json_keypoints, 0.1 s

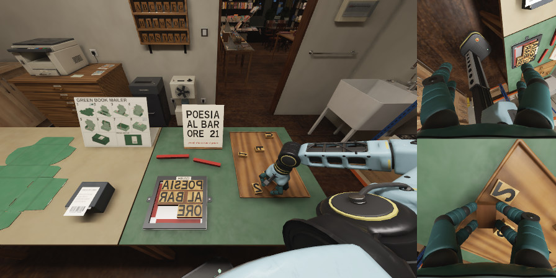R 279 -414 69, 0 0 -100, 98 20 0, 29, tips 18 -22 131, 19 23 131, -19 22 131, -19 -23 130. L 244 432 350, 0 -39 -92, 72 -64 27, 112, tips 19 66 131, 19 -66 131, -19 -66 131, -19 66 131. Base. Camera 125 -35 654, 65 -30 -70, -42 -91 0
{"right": {"points": [279.0, -413.6, 188.7, 254.9, -418.3, 68.7, 302.7, -408.8, 68.7], "thumb": [18.5, -22.3, 130.6], "index": [18.6, 22.6, 130.8], "middle": [-18.6, 22.1, 130.7], "ring": [-18.6, -23.1, 130.4]}, "left": {"points": [244.3, 478.8, 460.3, 291.5, 389.8, 367.6, 196.9, 474.2, 332.0], "thumb": [18.6, 66.1, 131.0], "index": [18.6, -66.1, 131.0], "middle": [-18.6, -66.1, 131.0], "ring": [-18.6, 66.1, 131.0]}, "base": [0.0, 0.0, 0.000]}

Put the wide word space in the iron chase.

{"right": {"points": [298.6, -326.2, 191.9, 282.6, -332.5, 72.0, 314.0, -320.1, 71.9], "thumb": [18.5, -12.5, 127.6], "index": [18.6, 8.1, 125.8], "middle": [-18.6, 6.8, 125.7], "ring": [-18.6, -9.0, 126.1]}, "left": {"points": [244.9, 479.4, 460.0, 291.9, 390.3, 367.3, 197.3, 474.7, 331.7]}, "base": [-0.1, 0.0, 0.000]}
